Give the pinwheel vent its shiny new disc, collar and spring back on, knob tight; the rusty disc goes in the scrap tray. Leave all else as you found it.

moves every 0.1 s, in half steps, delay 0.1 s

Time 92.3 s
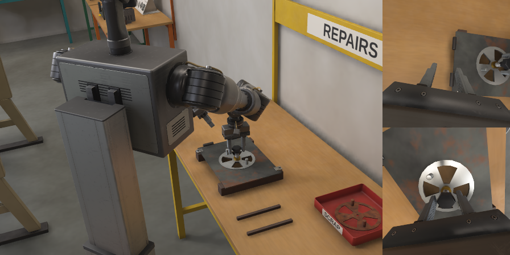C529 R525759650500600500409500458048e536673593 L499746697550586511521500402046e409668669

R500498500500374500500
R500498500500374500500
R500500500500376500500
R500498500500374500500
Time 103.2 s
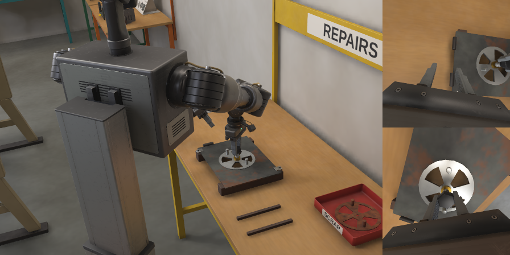C529 R525758650500600500433500426033e537671594 L499746697550586511521500402046e409668669

R500500500500618500500
R500500500500620500500
R500500500500620500500
R500500500500618500500
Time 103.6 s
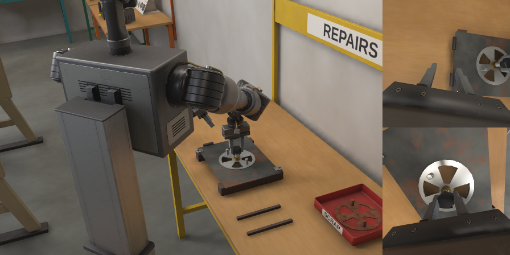C529 R525759650500600500400500499033e535675592 L499746697550586511521500402046e409668669

R500500500500618500500
R500500500500618500500
R500500500500618500500
R500500500500612500500
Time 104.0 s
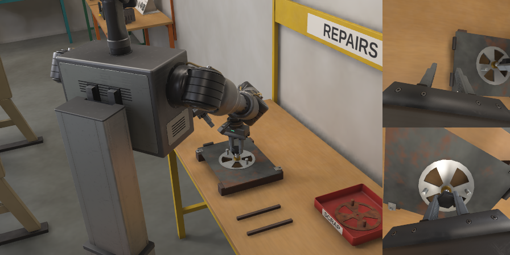C529 R525759650500600500431500572033e533678591 L499746697550586511521500402046e409668669

R500500500500574500500
hold
hold
R502500499500500500500
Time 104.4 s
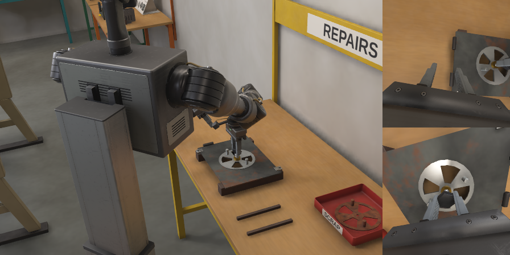C529 R525759650500600500467500594033e532680590 L499746697550586511521500402046e409668669

hold
hold
R502500499500500500515
hold
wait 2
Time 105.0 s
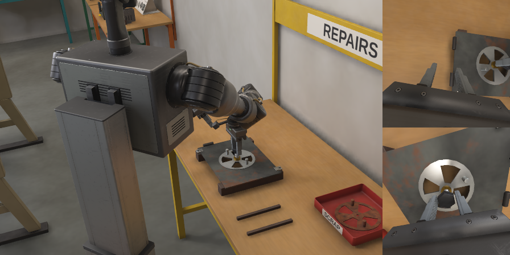C529 R525759650500600500467500595048e532680590 L499746697550586511521500402046e409668669

R498500501500474500500
R498498501500428500500
R500498500500390500500
R499500498500376500500
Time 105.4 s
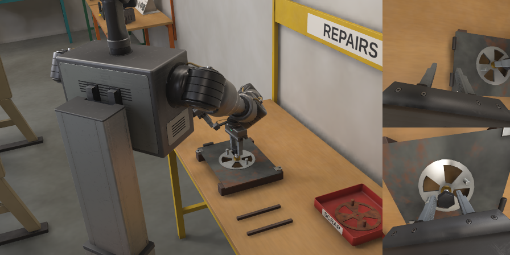C529 R525758650500600500440500580048e533678591 L499746697550586511521500402046e409668669

R500500500500374500500
R500500500498376501500
R500498500498376501500
R499498498500374500500
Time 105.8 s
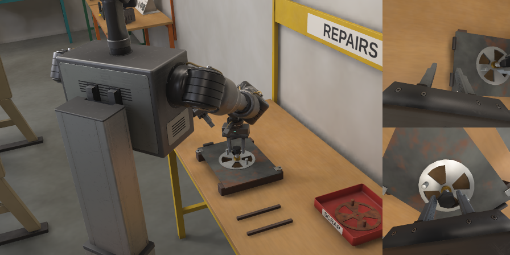C529 R525759650500600500400500506048e535674593 L499746697550586511521500402046e409668669

R499500498501374502500
R502500499500374500500
R500500500500374500500
R498498501500374500500
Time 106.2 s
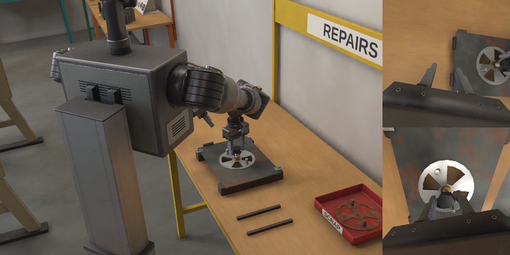C529 R525759650500600500432500427048e537671594 L499746697550586511521500402046e409668669

R499500498500376500500
R500498500500374500500
R500500500500374500500e507472512
R500498500500374500500
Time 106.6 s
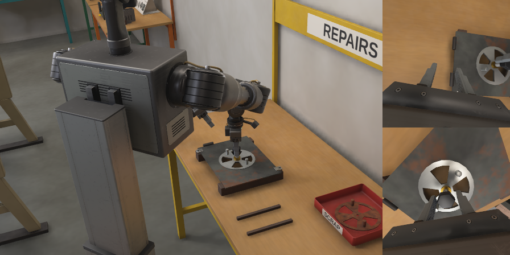C529 R525759650500600500512500401048e538667596 L499746697550586511521500402046e409668669

R500500500500374500500
R500500500500374500500
R498498501501374502500
R499500498500376500500
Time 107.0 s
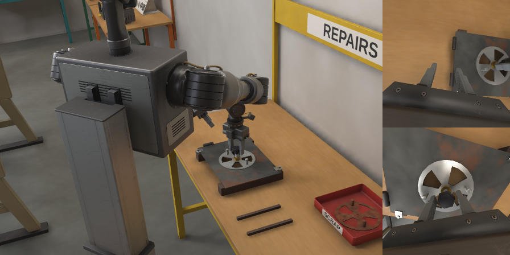C529 R525759650500600500584500446048e539662598 L499746697550586511521500402046e409668669

R502500499500376500500
R500500500500374500500
R500498500500376500500
R500498500500374500500
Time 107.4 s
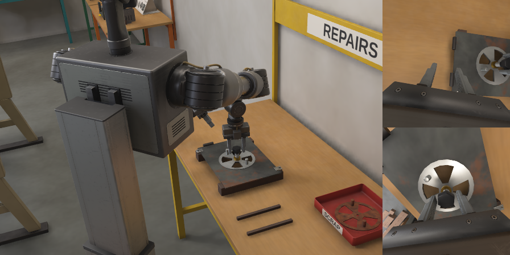C529 R525759650500600500596500529048e538656600 L499746697550586511521500402046e409668669

R500500500500402500460
R500500500500446500460
R500500500500484500460
R500498500500498500460
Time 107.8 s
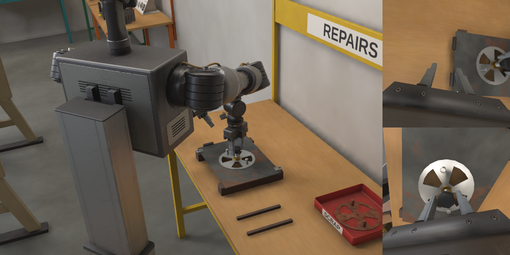C529 R525759650501600500565500576034e538654602 L499746697550586511521500402046e409668669

hold
hold
R499498498500528500500
R499500498500576500500
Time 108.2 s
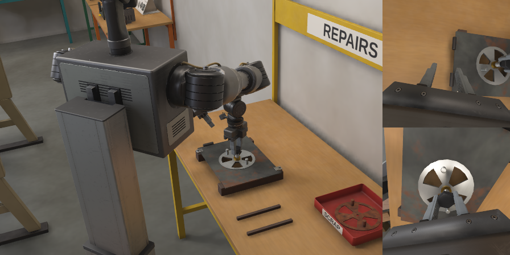C529 R525759650500600500569500572033e538654602 L499746697550586511521500402046e409668669

R499500498500614500500
R500500500500626500500
R500500500500628500500
R500500500500628500500
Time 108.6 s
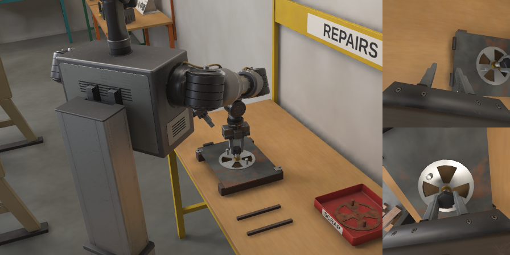C529 R525759650500600500600500499033e538659599 L499746697550586511521500402046e409668669

R500500500500630500500
R500500500500630500500
R500500500500630500500
R500500500500628500500
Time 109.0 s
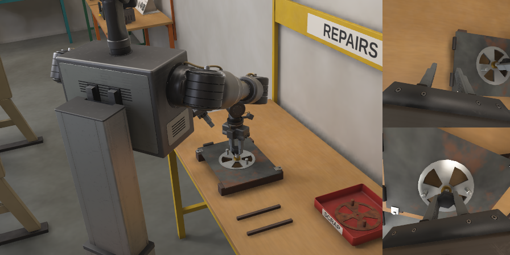C529 R525759650500600500561500421033e538665597 L499746697550586511521500402046e409668669

R500500500500628500500
R500500500500628500500
R500500500500628500500
R500500500500628500500
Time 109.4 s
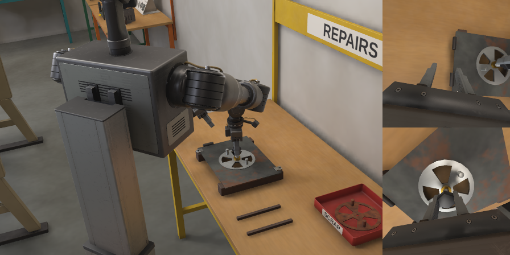C529 R525759650500600500477500403033e537669595 L499746697550586511521500402046e409668669

R502500499500628500500
R502500499500628500500
R502500499500630500500
R502500499500630500500
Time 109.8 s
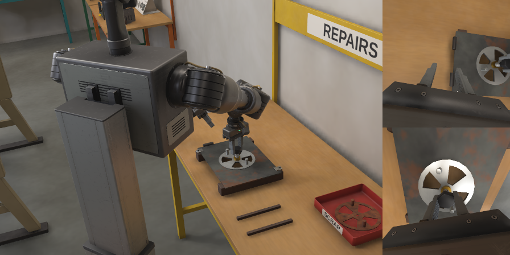C529 R525759650500600500409500458033e536674593 L499746697550586511521500402046e409668669

R502500499500628500500
R502500499500628500500
R500500497500628500500
R499500498498628501500
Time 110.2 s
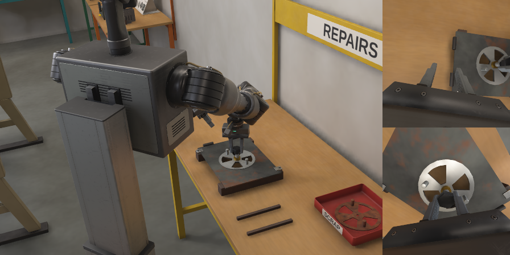C529 R525759650500600500410500544033e534678591 L499746697550586511521500402046e409668669

R499500498498628501500e490510497
R499500498500628500500
R499500498498602501500
R500500497498556501500
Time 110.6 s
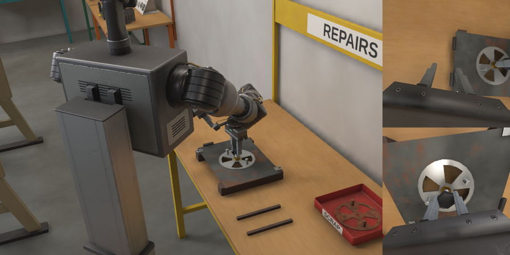C529 R525759650500600500472500596033e532680590 L499746697550586511521500402046e409668669

hold
hold
hold
R499500498500500500515
hold
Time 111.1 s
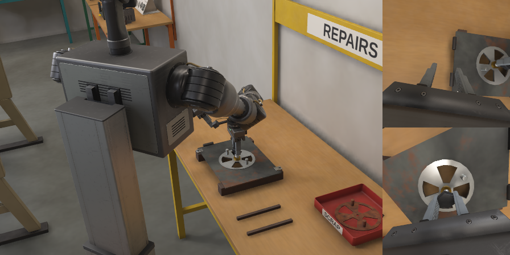C529 R525759650500600500480500598033e532681589 L499746697550586511521500402046e409668669

hold
R500498500
R500498500498474501500
R500498500498430501500
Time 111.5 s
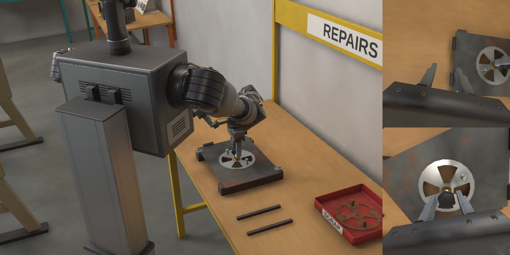C529 R525759650500600500479500598048e532680590 L499746697550586511521500402046e409668669

R500500500500394500500
R500500500500380500500
R500500500500378500500
R500498500500380500500
